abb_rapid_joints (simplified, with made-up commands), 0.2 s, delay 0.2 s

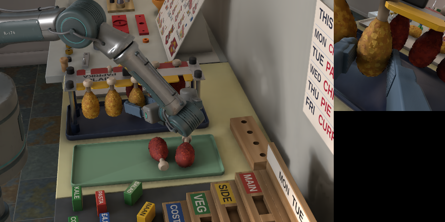R joints 37 73 65 45 106 28, 536 -177 86, -15 96 -24, 99 15 1, 50. Torso joints 266. Camera 77 -1534 912, 31 80 -52, 93 -38 -2
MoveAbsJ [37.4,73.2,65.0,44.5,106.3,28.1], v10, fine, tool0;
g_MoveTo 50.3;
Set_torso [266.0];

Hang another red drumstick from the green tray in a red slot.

MoveAbsJ [37.5,73.3,64.9,44.5,106.3,28.2], v10, fine, tool0;
g_MoveTo 65.3;
